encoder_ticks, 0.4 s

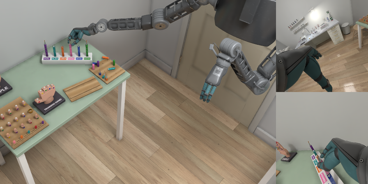R joints 4 36 52 47 42 -19 40, 368 -900 900, 79 -15 -59, -18 -98 0, 9, tips 15 30 124, 15 62 126, 7 44 65, -10 42 58. L joints 25 -9 -37 120 -16 -115 29, 459 -3 1138, 0 0 -100, -100 0 0, 96, tips 15 12 123, 21 -106 124, 4 -106 125, -13 -107 122. Torso joints 467. Base. Camera 1549 177 2301, -58 -29 -76, -52 85 7
2088,2463,2639,2579,2527,1829,2506,9,15,30,124,15,62,126,7,44,65,-10,42,58,2336,1944,1630,3409,1869,743,2373,96,15,12,123,21,-106,124,4,-106,125,-13,-107,122,467,0,0,2048

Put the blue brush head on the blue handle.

2078,2441,2686,2685,2427,1745,2580,10,15,29,124,15,64,126,7,42,72,-10,40,66,2336,1944,1630,3409,1869,743,2373,96,15,12,123,21,-106,124,4,-106,125,-13,-107,122,467,0,0,2048
